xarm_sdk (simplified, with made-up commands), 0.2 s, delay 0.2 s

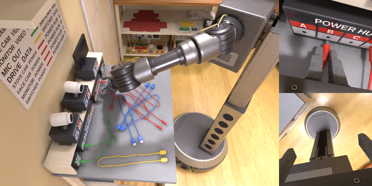R 293 -120 512, 0 0 -100, 0 -100 0, 110. L 573 473 34, 57 38 -72, 55 -84 -1, 11. Base. Camera -53 916 924, 39 -50 -78, -80 -60 -1
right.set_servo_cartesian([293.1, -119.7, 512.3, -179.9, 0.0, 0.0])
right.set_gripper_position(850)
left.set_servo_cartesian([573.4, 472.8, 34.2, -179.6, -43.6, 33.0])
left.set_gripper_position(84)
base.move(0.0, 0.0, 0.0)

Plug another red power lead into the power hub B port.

right.set_servo_cartesian([293.3, -119.4, 512.3, -179.9, 0.0, 0.0])
left.set_servo_cartesian([584.0, 479.9, 34.6, -179.6, -44.5, 33.0])
left.set_gripper_position(0)
